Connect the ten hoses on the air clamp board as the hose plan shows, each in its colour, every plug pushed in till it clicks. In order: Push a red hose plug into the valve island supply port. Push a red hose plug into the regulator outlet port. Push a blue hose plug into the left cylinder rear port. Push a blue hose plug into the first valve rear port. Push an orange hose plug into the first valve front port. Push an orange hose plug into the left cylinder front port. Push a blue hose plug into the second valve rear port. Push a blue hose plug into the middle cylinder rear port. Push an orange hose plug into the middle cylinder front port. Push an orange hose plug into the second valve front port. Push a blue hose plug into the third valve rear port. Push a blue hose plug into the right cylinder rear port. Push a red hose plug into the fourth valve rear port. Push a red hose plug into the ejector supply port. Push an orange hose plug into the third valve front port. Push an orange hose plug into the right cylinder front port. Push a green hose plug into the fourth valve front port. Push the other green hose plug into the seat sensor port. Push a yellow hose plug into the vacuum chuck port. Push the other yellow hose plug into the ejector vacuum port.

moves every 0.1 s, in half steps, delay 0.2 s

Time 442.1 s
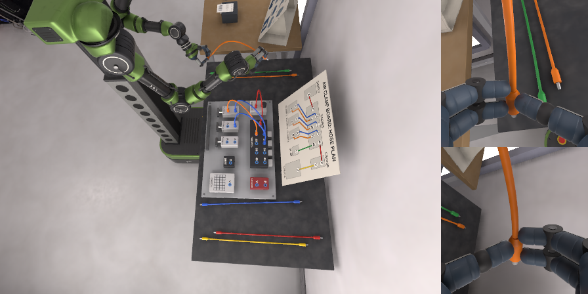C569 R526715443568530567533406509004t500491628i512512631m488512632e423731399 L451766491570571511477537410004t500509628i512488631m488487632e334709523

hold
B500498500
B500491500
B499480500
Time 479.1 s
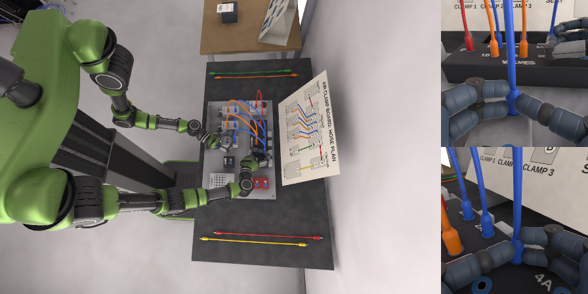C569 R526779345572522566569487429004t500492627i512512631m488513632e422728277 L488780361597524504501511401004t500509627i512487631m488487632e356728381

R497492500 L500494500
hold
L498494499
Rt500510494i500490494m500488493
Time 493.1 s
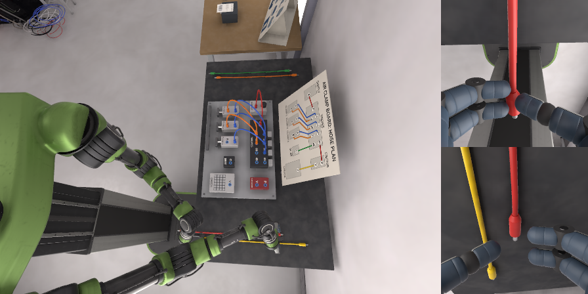C569 R535790242534594507494494600024t500479630i512520631m488520630e437716224 L420792247467594511480505402004t500509628i512488630m488488632e382735320

R496528502
R497522500
R498516499
R498512499
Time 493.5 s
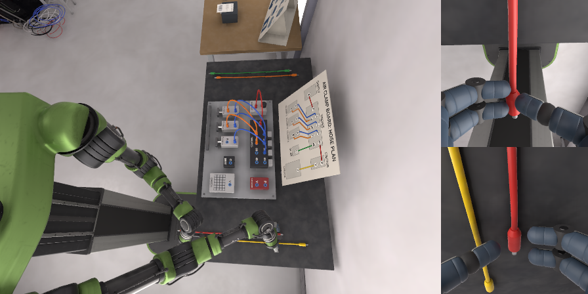C569 R534795243533594507493495600024t500479630i512520631m488520630e439714225 L420792247467594511480505402004t500509628i512488630m488488632e382735320

hold
hold
hold
Rt500504500i500496500m500496500
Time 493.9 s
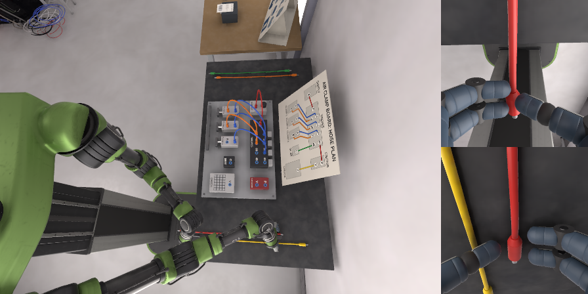C569 R534797243533594507493495600024t500479629i512520630m488520630e440714225 L420792247467594511480505402004t500509628i512488630m488488632e382735320

Rt500505500i500495500m500495500
Rt500505500m500495500
Rt500505500i500496501m500495500
Rt500505500i500496501m500495500
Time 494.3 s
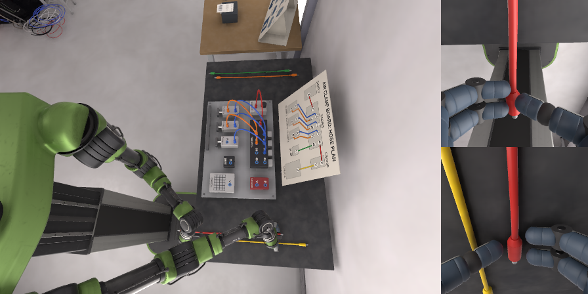C569 R534797243533594507493495600017t500482629i512517630m488516631e440714225 L420792247467594511480505402004t500509628i512488630m488488632e382735320

Rt500505500i500496501m500495500
Rt500505500i500496500m500495500
Rt500499500i500498501m500500499
Rt500505497i500496499m500495498
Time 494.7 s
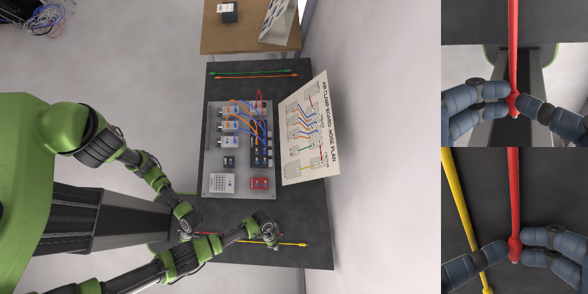C569 R534797243533594507493495600008t500488630i512513630m488512631e440714225 L419792247467594511480505402004t500509628i512488630m488488632e382735320

Rt500511493i500492496m500491495
Rt500515491i500490495m500488494
Ri500490495
Rt500512492
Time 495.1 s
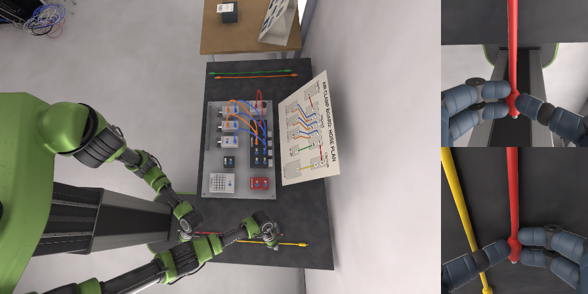C569 R534797243533594507493495600005t500489628i512512630m488512631e440714225 L420792247467594511480505402004t500509628i512488630m488488632e382735320

hold
hold
R500492497502502501500 L501492506499502494500
R501482496506504505500 L502486514499504492500
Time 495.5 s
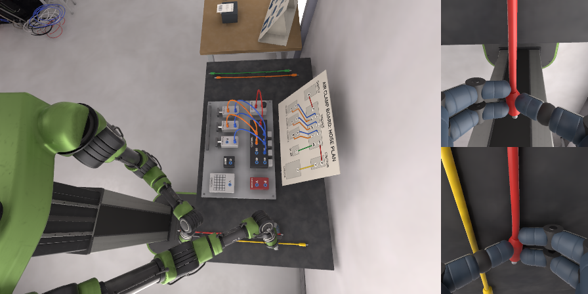C569 R534797243533594507493495600004t500491628i512512631m488512632e440714225 L419792247467594511480505402004t500509628i512488630m488488632e382735320

R502474491513510510500 L507482530498508483500
R503470490519516517500t500508496i500492496m500490495 L510486546497510475500
R503468487529522525500t500507496m500491495 L516490565497512465500
R504466488539526532500 L522492577497516458500
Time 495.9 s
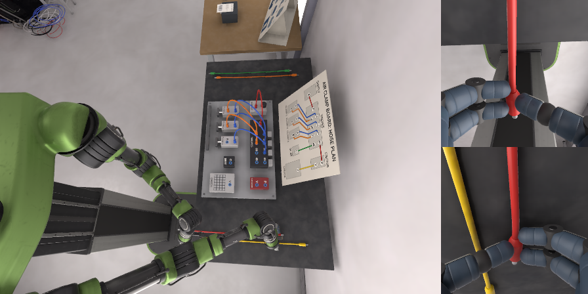C569 R535794242529595511498489599004t500491627i512512631m488512632e441713224 L421790251474596511478505403004t500509628i512488630m488488632e378735323

R503464490546530532500 L528490585496518452500
R502460494550532533500t500508495i500492495m500490494 L533486585499520449500t500492495
R500458497553532533500t500508496m500491494 L535482582499518449500t500491494i500508495m500511493
R498454499553532533500t500509495m500490494 L537478576500518447500t500489493i500509495m500512493
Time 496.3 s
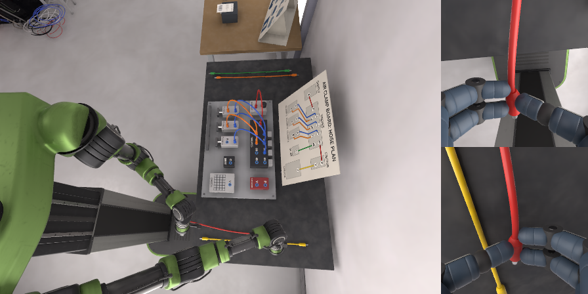C569 R535790241518595526514472595004t500491628i512512631m488512632e448708219 L425789262495599510472508404004t500509628i512488630m488488632e367731332

R499450502554532531500t500510494i500490494m500489493 L541472572502516448500i500510495
R498450503554534528500t500511493m500488492 L543470566502516448500
R495452506554536528500t500510494m500489493 L547466561502514451500
R494454508552538527500t500511493m500488492 L550468556502510451500
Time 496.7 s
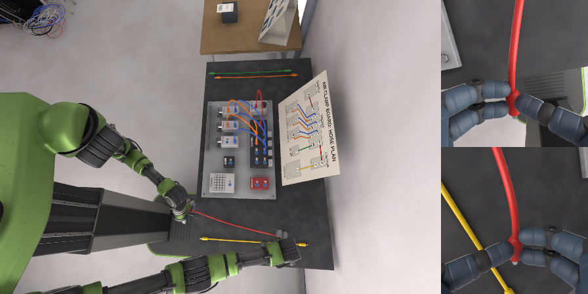C569 R535783242508586550536451579004t500491627i512512631m488512632e455702213 L432785274524597509466517407004t500509628i512488631m488488632e354725338

R490462507549538528500t500510494m500489493 L555470547501506453500
R487470507545538527500t500509495i500491495 L560474541500502454500t500490494i500509495
R483484509537534524500t500510494 L557480531499498462500t500491495i500508496m500511494
R480494510529530522500t500507496i500492495m500491494 L552484524499494469500t500492496i500507496m500510494
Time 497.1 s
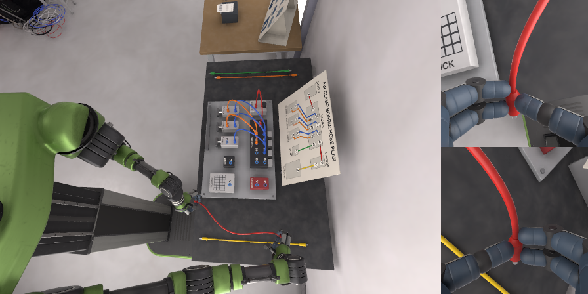C569 R534775244510569572561439550004t500491627i512512631m488512632e457700207 L442779283551586507467527409004t500509628i512488631m488488632e344720337

R484500508519520515500 L533490515497496480500t500491495m500511494
L518494509t500492496m500510494
hold
R497498500
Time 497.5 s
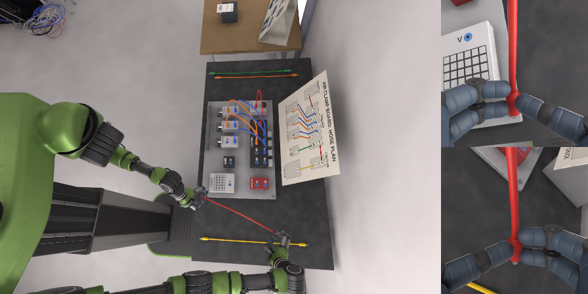C569 R532774245513561578572440534004t500491627i512512631m488512632e455703204 L449777286561579507473530408004t500509628i512488631m488488632e341719333

L498500499501498498500
hold
hold
hold
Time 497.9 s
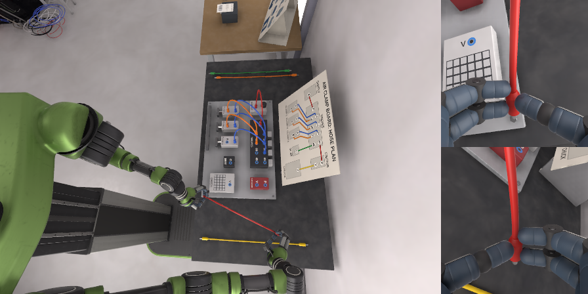C569 R532774245514560579573440533004t500491627i512512631m488512632e455702204 L450777287562578508474530408004t500509628i512488631m488488632e341719334

hold
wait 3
R496498499
hold
hold
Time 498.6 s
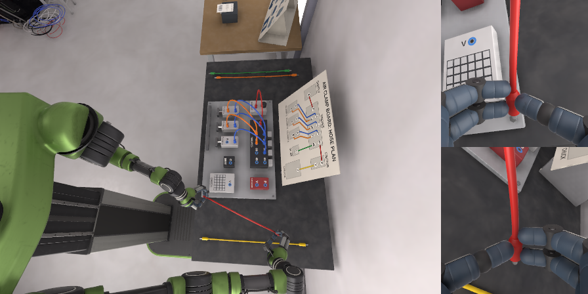C569 R532774245514560579573440533004t500491627i512512631m488512632e455702204 L450777286563578508474530408004t500509628i512488631m488488632e341719334

hold
B500501500
B500509500
B500523500
L498500503 B499538500
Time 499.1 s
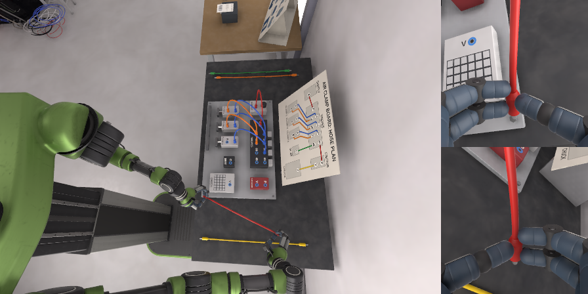C569 R532774246514560579573440533004t500491627i512512631m488512632e455703205 L450777287563578508474531408004t500509628i512488631m488488632e341719335

L497500510497500500500 B499549501
B499554501
R498496506 L498500506 B499552500
B499542500
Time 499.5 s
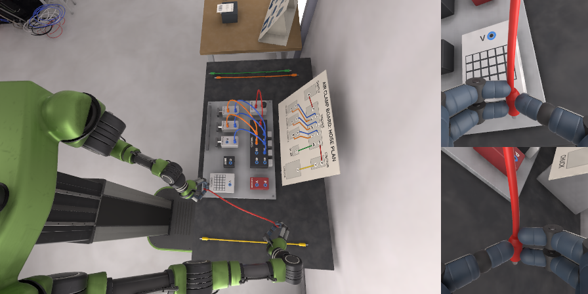C569 R533774265513560579573440533004t500491627i512512631m488512632e456703224 L450777306562578508474530408004t500509628i512488631m488488632e341719353

B500528500
hold
hold
hold
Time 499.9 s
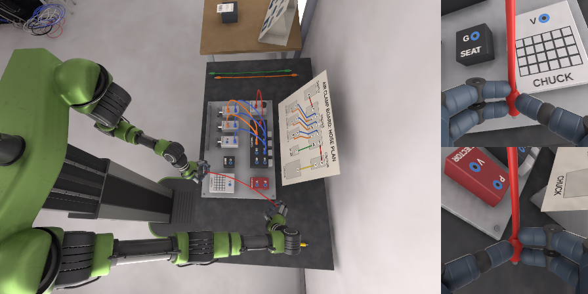C569 R533774278514560579573440533004t500491627i512512631m488512632e457703236 L451778320562578507474529408004t500509628i512488631m488488632e343720367

hold
hold
hold
hold
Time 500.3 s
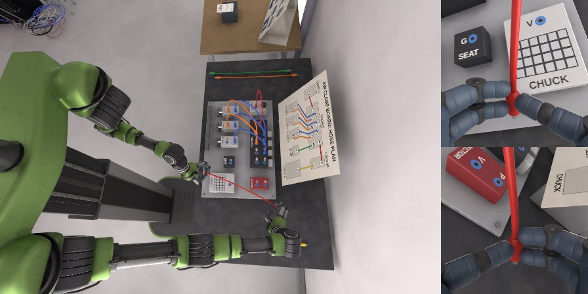C569 R533774276514560579573440533004t500491627i512512631m488512632e457703235 L451777317562578508474530408004t500509628i512488631m488488632e342719365

hold
hold
R497498498502500501500 L500498497
R494496498506506505500 L505494504498500493500
